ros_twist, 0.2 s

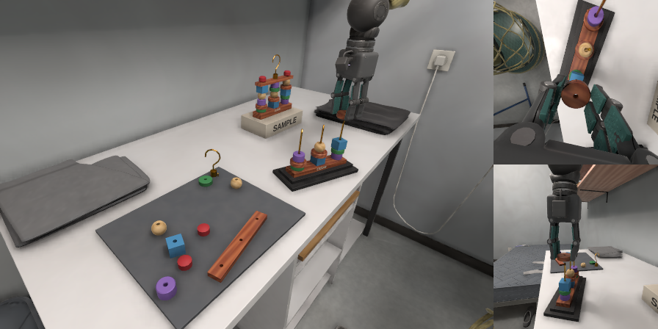R 558 -323 965, -1 0 -100, 82 -57 -1, 42. Camera 457 412 1204, 41 -75 -52, -87 -49 1

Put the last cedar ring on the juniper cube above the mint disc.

twist: {linear: {x: -0.001, y: -0.001, z: -0.013}, angular: {x: 0.00, y: 0.00, z: 0.00}}
gripper: {position: 0.032}
